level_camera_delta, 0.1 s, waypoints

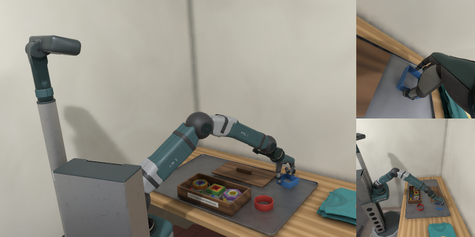R 427 729 1372, 6 100 5, 88 -8 47, 43, tips 15 7 124, 15 87 125, 7 43 71. Camera 780, -2 29 96, 100 8 0

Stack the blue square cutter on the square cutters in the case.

R390460487501502501486t500506500i500495500m500500496
